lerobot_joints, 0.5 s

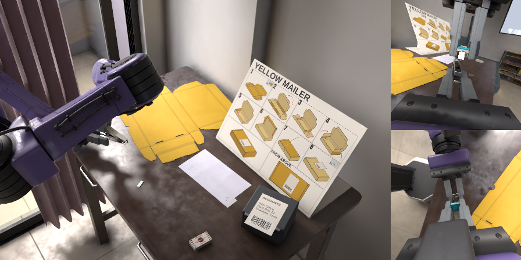R joints 104 8 57 92 -49 -57 -30, 431 58 125, -10 22 -97, 91 42 0, 18. L joints 41 52 84 97 52 -43 18, 431 57 69, 42 -91 0, -91 -42 1, 18. Torso joints 776. Base. Camera -12 -823 957, 51 54 -67, 73 -69 0
{"right_j1.pos": 103.8, "right_j2.pos": 7.9, "right_j3.pos": 56.7, "right_j4.pos": 92.4, "right_j5.pos": -48.8, "right_j6.pos": -57.0, "right_j7.pos": -30.4, "right_grip.pos": 19, "left_j1.pos": 41.2, "left_j2.pos": 52.3, "left_j3.pos": 84.0, "left_j4.pos": 96.6, "left_j5.pos": 52.0, "left_j6.pos": -43.5, "left_j7.pos": 17.5, "left_grip.pos": 19, "t1.pos": 775.6, "forward.pos": 0.0, "left.pos": 0.0, "turn_left.pos": 0.0}

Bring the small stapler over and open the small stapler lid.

{"right_j1.pos": 105.5, "right_j2.pos": 19.4, "right_j3.pos": 59.9, "right_j4.pos": 96.0, "right_j5.pos": -44.0, "right_j6.pos": -61.5, "right_j7.pos": -37.4, "right_grip.pos": 17, "left_j1.pos": 41.1, "left_j2.pos": 52.6, "left_j3.pos": 84.1, "left_j4.pos": 97.0, "left_j5.pos": 52.0, "left_j6.pos": -43.1, "left_j7.pos": 17.1, "left_grip.pos": 10, "t1.pos": 774.0, "forward.pos": 0.2, "left.pos": 0.0, "turn_left.pos": 0.0}
